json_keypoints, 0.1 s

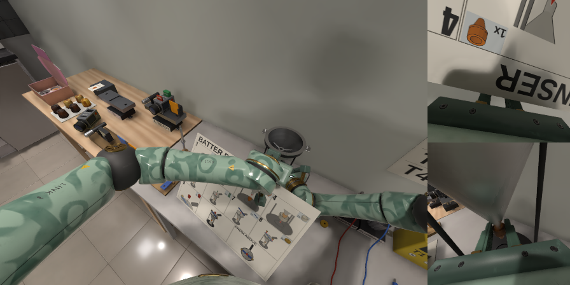R 542 -266 943, 95 24 -18, 25 -97 1, 25. L 432 -190 1093, 62 -44 -65, 56 83 -2, 24. Base. Head 0 47. Camera 104 0 1536, 68 0 -73, -1 -100 0
{"right": {"points": [427.8, -294.6, 964.2, 536.7, -244.0, 942.2, 547.8, -287.6, 942.8]}, "left": {"points": [357.1, -136.7, 1170.2, 444.1, -171.6, 1092.1, 419.5, -207.7, 1093.1]}, "base": [0.0, 0.0, 0.000], "head": [-0.005, 0.821]}

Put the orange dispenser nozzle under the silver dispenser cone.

{"right": {"points": [433.2, -310.0, 965.7, 534.5, -246.4, 943.7, 549.8, -282.9, 944.3]}, "left": {"points": [358.8, -137.4, 1169.1, 444.1, -174.7, 1091.0, 422.3, -206.7, 1092.0]}, "base": [0.2, 0.1, 0.000]}
